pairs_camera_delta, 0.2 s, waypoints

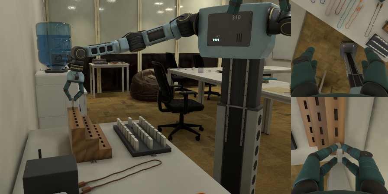R -361 3 1275, -17 98 14, -93 -11 -35, 6, tips 19 -11 130, 19 12 130, -19 11 130, -19 -11 130. L 296 -235 678, 0 98 20, -77 -13 62, 112, tips 19 66 131, 19 -66 131, -19 -66 131, -19 66 131. Base. Camera 468, 1 -98 -20

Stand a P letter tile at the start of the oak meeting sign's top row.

R: position x=+0 y=+6 z=+1 grip=-6 thumb thumb_x=+0 thumb_y=+13 thumb_z=-6 index index_x=+0 index_y=-21 index_z=-11 middle middle_x=+0 middle_y=-21 middle_z=-11 ring ring_x=+0 ring_y=+20 ring_z=-10 | L: position x=+0 y=+0 z=+0 rotation rx=+0.0 ry=+0.0 rz=+0.1 | base forward=+0 left=+0 turn_left=+0.0
